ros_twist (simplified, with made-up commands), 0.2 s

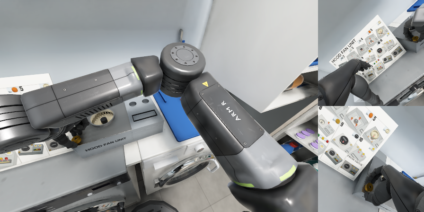R 413 159 110, -1 1 -100, 100 0 -1, 32, tips 15 23 124, 24 70 125, 6 70 125, -10 40 66, -21 39 60. L 331 422 204, 0 0 -100, -100 9 0, 96, tips 15 12 123, 21 -106 124, 4 -106 125, -13 -107 122, -28 -104 102. Base. Head -20 35. Camera 142 -26 444, 69 -28 -67, -34 -94 5

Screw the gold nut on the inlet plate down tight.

right_twist: {linear: {x: -0.005, y: -0.006, z: -0.008}, angular: {x: -0.01, y: 0.00, z: 1.14}}
right_gripper: {position: 0.026}
right_thumb: {thumb_x: 0.000, thumb_y: 0.006, thumb_z: 0.000}
right_index: {index_x: 0.000, index_y: -0.009, index_z: 0.000}
right_middle: {middle_x: 0.000, middle_y: -0.012, middle_z: -0.001}
right_ring: {ring_x: 0.000, ring_y: 0.000, ring_z: 0.006}
right_little: {little_x: 0.001, little_y: -0.002, little_z: 0.007}
left_twist: {linear: {x: 0.000, y: 0.000, z: 0.000}, angular: {x: 0.00, y: 0.00, z: 0.00}}
left_gripper: {position: 0.096}
left_thumb: {thumb_x: 0.000, thumb_y: 0.000, thumb_z: 0.000}
left_index: {index_x: 0.000, index_y: 0.000, index_z: 0.000}
left_middle: {middle_x: 0.000, middle_y: 0.000, middle_z: 0.000}
left_ring: {ring_x: 0.000, ring_y: 0.000, ring_z: 0.000}
left_little: {little_x: 0.000, little_y: 0.000, little_z: 0.000}
cmd_vel: {linear: {x: 0.000, y: 0.000}, angular: {z: 0.00}}
head: {pan: 0.00, tilt: 0.00}
